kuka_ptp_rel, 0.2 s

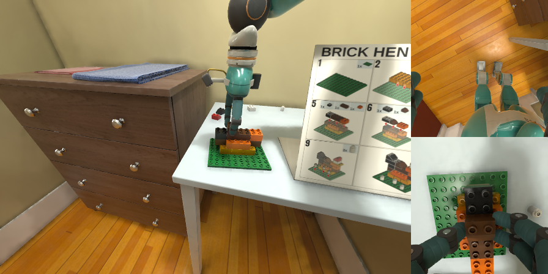R joints 92 96 -101 128 -96 60 -78, 349 -352 80, 3 -1 -100, 64 -77 2, 26, tips 0 -21 144, 12 22 146, -12 22 146. L joints 109 60 -49 114 -61 112 -4, 349 132 388, 0 0 -100, 0 -100 0, 126, tips 0 75 145, 12 -74 147, -12 -74 147. Torso joints 464. Base. Head -46 32. Camera 170 -64 254, 59 -61 -53, -72 -70 0

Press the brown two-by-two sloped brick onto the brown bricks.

R: PTP_REL {A1 -0.01, A2 -0.03, A3 0.06, A4 0.01, A5 0.11, A6 0.11, A7 -0.01}
R: SET_thumb({thumb_x 0.0, thumb_y -14.8, thumb_z 5.0})
R: SET_index({index_x 0.0, index_y 13.5, index_z 3.3})
R: SET_middle({middle_x 0.0, middle_y 13.5, middle_z 3.4})
L: PTP_REL {A1 -0.15, A2 -0.04, A3 -0.08, A4 -0.08, A5 -0.11, A6 -0.04, A7 -0.14}
